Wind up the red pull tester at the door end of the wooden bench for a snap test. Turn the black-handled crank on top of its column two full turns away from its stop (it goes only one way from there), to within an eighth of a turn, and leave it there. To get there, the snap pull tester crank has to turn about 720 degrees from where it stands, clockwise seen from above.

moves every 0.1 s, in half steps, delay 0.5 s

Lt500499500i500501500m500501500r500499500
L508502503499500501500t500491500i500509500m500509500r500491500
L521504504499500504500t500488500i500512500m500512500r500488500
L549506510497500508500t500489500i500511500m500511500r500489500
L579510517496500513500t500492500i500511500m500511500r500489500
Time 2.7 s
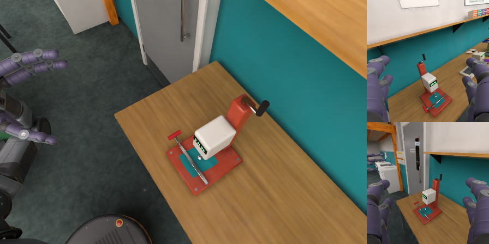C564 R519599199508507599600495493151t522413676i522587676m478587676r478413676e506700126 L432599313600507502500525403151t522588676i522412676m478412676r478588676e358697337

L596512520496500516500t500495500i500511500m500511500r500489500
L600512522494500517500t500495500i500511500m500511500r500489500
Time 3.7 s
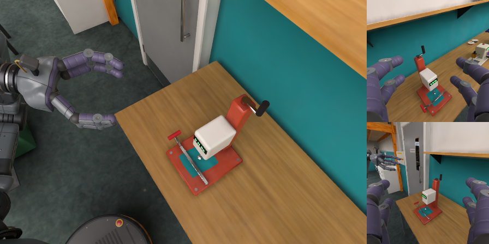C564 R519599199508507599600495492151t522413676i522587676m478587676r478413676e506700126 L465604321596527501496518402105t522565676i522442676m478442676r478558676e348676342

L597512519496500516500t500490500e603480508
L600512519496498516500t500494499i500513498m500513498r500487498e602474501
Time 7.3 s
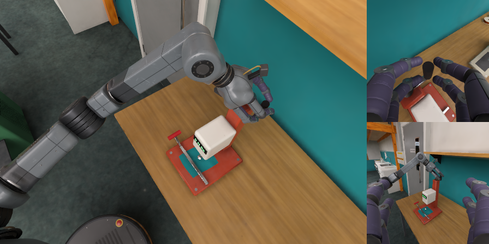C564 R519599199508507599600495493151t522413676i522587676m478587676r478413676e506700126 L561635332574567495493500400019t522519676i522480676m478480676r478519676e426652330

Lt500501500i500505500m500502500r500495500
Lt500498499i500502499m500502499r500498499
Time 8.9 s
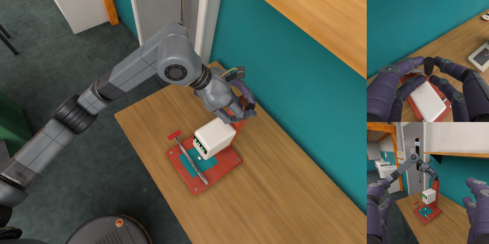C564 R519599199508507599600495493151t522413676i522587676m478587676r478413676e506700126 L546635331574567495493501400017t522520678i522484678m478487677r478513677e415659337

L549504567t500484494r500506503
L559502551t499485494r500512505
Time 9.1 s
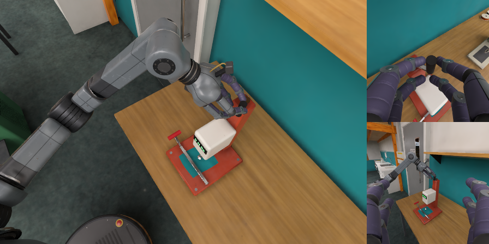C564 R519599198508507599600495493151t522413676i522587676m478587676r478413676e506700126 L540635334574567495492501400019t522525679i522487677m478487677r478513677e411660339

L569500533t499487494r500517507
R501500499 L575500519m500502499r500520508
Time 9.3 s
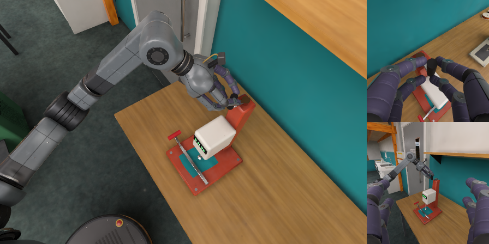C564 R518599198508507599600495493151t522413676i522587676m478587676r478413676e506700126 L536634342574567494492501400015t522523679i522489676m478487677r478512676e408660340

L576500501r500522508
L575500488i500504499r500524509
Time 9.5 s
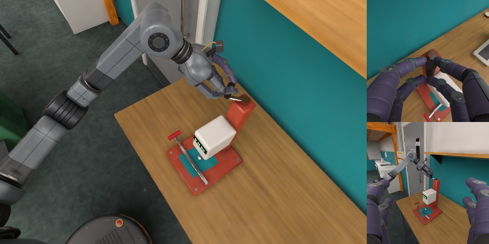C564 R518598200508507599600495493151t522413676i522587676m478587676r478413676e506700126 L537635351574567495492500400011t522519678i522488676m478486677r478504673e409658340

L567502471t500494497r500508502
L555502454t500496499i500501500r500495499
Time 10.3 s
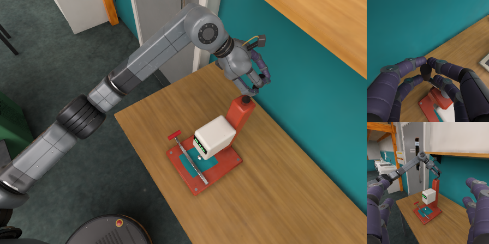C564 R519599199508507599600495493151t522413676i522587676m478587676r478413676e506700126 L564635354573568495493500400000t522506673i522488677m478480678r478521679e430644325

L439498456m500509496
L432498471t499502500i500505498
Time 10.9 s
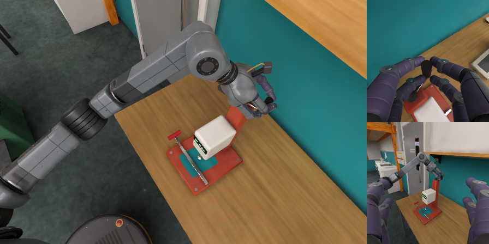C564 R519599199508507599600495493151t522413676i522587676m478587676r478413676e506700126 L562635333574567496494501400009t523513676i522485678m478487677r478514677e427652329

L456500563t500492498i500508497m500494502
L471502576t500488496
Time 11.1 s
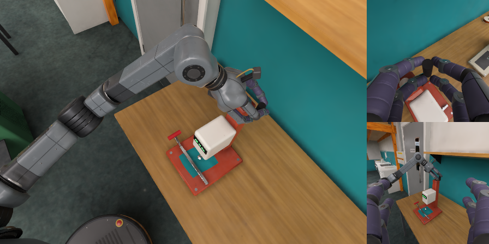C564 R519599199508507599600495493151t522413676i522587676m478587676r478413676e506700126 L555635330574567496494501400012t522515677i522484678m478491675r478514677e421656333

L494504588t501486495i500505498m500505498r500494497
L514506588t501485494i500508496m500510496r500489495
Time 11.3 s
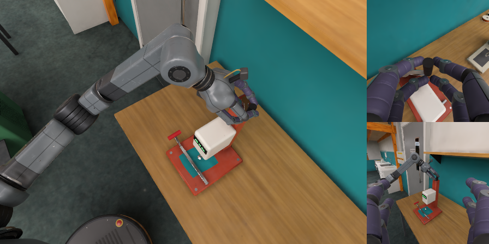C564 R519599199508507599600495493151t522413676i522587676m478587676r478413676e506700126 L548635330574567496493501400016t522519677i522484678m478494674r478514677e416658336

R504502504 L536504579t500483494i500511495m500514494r500487495e528484489
L555502561t500483493i500516492m500515493r500490496e545480478
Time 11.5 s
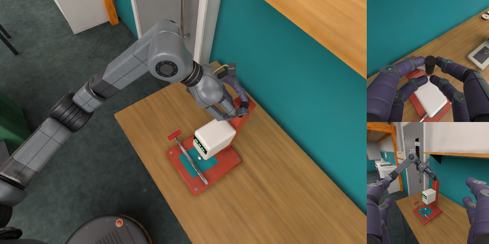C564 R519599199508507599600495493151t522413676i522587676m478587676r478413676e506700126 L541635333574567495493501400018t522524679i522487677m478491675r478514677e411659339

R504502496 L565500543t499482493i500518491m500520491r500491497e550470474
L573498526t499485494i500516492m500521491r500492498e554466466
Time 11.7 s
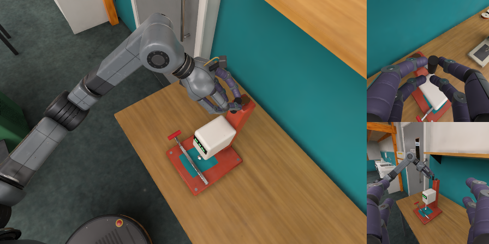C564 R518598198508507599600495493151t522413676i522587676m478587676r478413676e506700126 L537634339574567495492501400016t522525679i522491676m478488676r478514677e408660340

L579498506t499488495i500512494m500521490r500496500e558462462
L581496488i500508495m500522490r500499501
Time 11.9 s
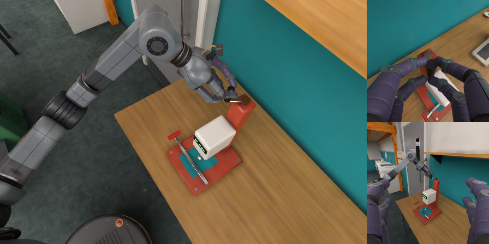C564 R518598199508507599600495493151t522413676i522587676m478587676r478413676e506700126 L537635349574567494492500400011t523522677i522491675m478491675r478507673e408658340

L577496467t500492497i500504497m500521491r500504503
L570496445t500493498i500502499m500521493r500507505
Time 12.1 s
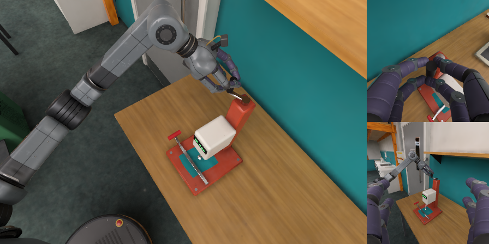C564 R519599200508507599600495493151t522413676i522587676m478587676r478413676e506700126 L541635356573568494492500400005t523518676i522494674m478488676r478501670e413656338

L554494430t500495498i500502499m500520493r500508505
L536494422t500496499i500503499m500519493r500509506
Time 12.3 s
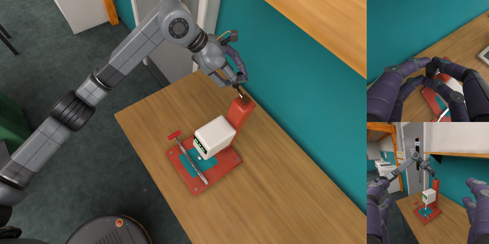C564 R518599200508507599600495493151t522413676i522587676m478587676r478413676e506700126 L548635360573569494492500400000t522515675i522497673m478485677r478496668e419652334

L513494422t500497499i500504498m500517494r500510506
L496496425t500499500i500504498m500514495r500510506
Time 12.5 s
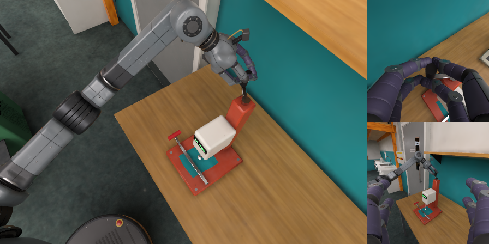C564 R519599200508507599600495492151t522413676i522587676m478587676r478413676e506700126 L555636361573569495493500400000t522514675i522499672m478482678r478493667e424647330

L479498431t500500501i500504497m500512495r500511506
R499498499 L465498439t500501500i500504498m500510496
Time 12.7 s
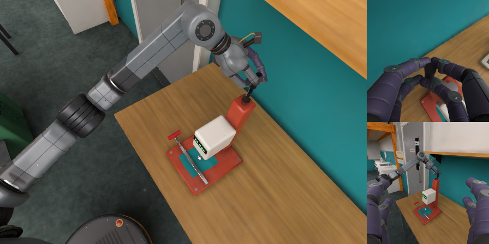C564 R519599200508507599600495492151t522413676i522587676m478587676r478413676e506700126 L561636358573568495493500400000t522513675i522497673m478481678r478492667e429644326

L465498456i500504498r500510506
R497500497 L475498474m500507497
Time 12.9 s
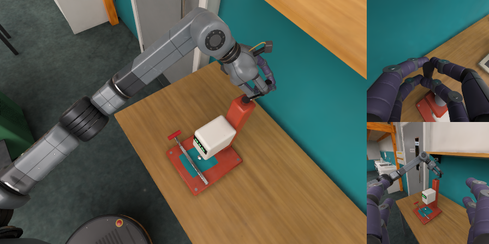C564 R519599199508507599600495492151t522413676i522587676m478587676r478413676e506700126 L567635349573568495493501400001t522512675i522492676m478483679r478494668e431644324

L487498487i500505498
hold
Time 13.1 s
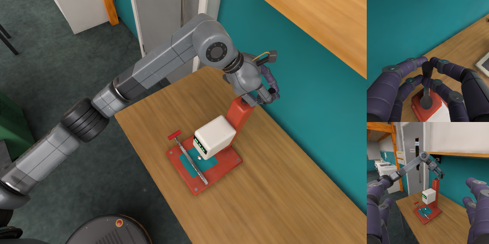C564 R519599199508507599600495493151t522413676i522587676m478587676r478413676e506700126 L567635341573568496493501400003t522512675i522490677m478484678r478496668e431647325

Li500507497m500508497r500505503
Lt500497499i500508497
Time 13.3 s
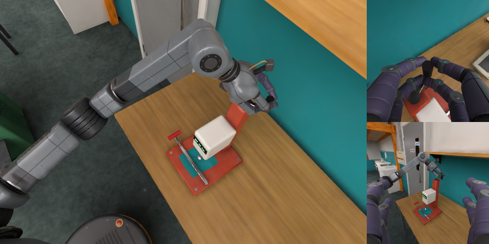C564 R519599199508507599600495493151t522413676i522587676m478587676r478413676e506700126 L565635336574568496494501400006t522513676i522488677m478486678r478498669e427650328

L499498499500500500500
hold
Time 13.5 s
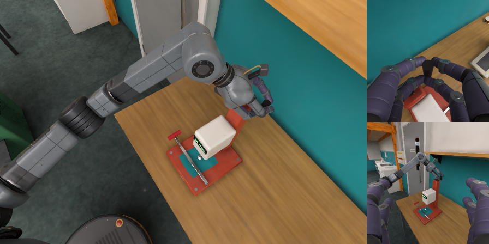C564 R519599199508507599600495493151t522413676i522587676m478587676r478413676e506700126 L560635332574567496494501400009t522515676i522487677m478487677r478501671e425652330

hold
hold
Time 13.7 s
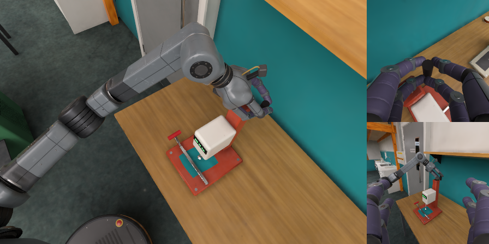C564 R519599199508507599600495493151t522413676i522587676m478587676r478413676e506700126 L560635332574567495493500400009t522515676i522487678m478487677r478501671e425652330

Li500506497m500507498
Lt500499500i500503499m500503499r500502501
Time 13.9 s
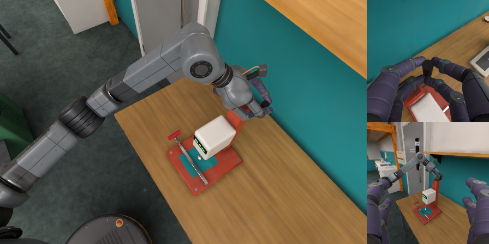C564 R519599199508507599600495493151t522413676i522587676m478587676r478413676e506700126 L560635332574568495493500400009t522515676i522487678m478487677r478501671e425652330

Lt500501500i500499500m500499500r500501500
Lt500502500i500498500m500498500r500502500
Lt500504500i500497500m500497500r500504501
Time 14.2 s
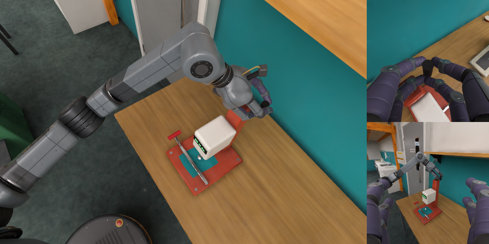C564 R519599199508507599600495493151t522413676i522587676m478587676r478413676e506700126 L560635332573568495493501400009t522515676i522487678m478487678r478501671e425652330

Lt500505500i500497499m500496499r500505501
Lt500508500i500490498m500491499r500517503
Lt500504500i500490498m500493499r500521504
Li500494499m500495499r500516504
Li500499499r500508502
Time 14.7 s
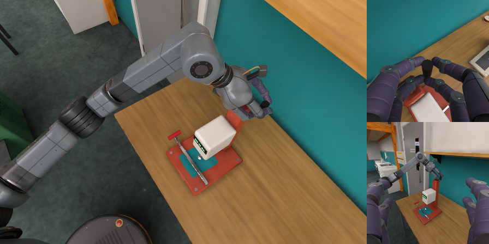C564 R519599199508507599600495493151t522413676i522587676m478587676r478413676e506700126 L560635332573568495493501400012t522516676i522485678m478485678r478501671e425652330

Lt500502500i500499500m500497500r500505501
L494494500t500511500i500491500m500489500r500512501
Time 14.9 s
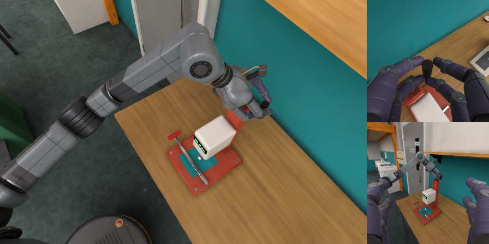C564 R519599199508507599600495493151t522413676i522587676m478587676r478413676e506700126 L560635332574568495493500400018t522520676i522483678m478483677r478504671e425652330

L486486500t500519500i500482500m500481500r500520500
L467472504t500525500i500476500m500475500r500525500
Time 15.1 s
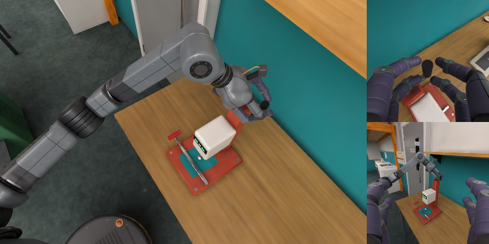C564 R519599199508507599600495493151t522413676i522587676m478587676r478413676e506700126 L560635332574567495493500400028t522523676i522476676m478478677r478518674e425652330

L449458508t500520500i500480500m500479500r500521500
L431450515
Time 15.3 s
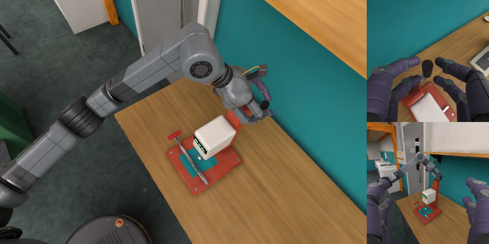C564 R519599199508507599600495493151t522413676i522587676m478587676r478413676e506700126 L560635332574567495493500400029t522523676i522475676m478477676r478522675e425652330

L419448521t500504500
L415450528
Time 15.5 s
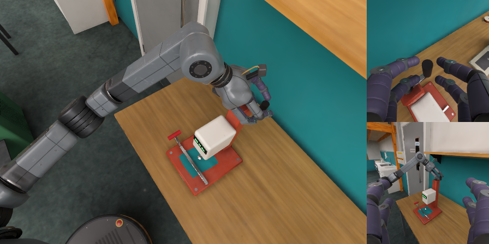C564 R519599199508507599600495493151t522413676i522587676m478587676r478413676e506700126 L559634332574567495493500400039t522529676i522471676m478471676r478528676e425652330

L415456533
L415462539
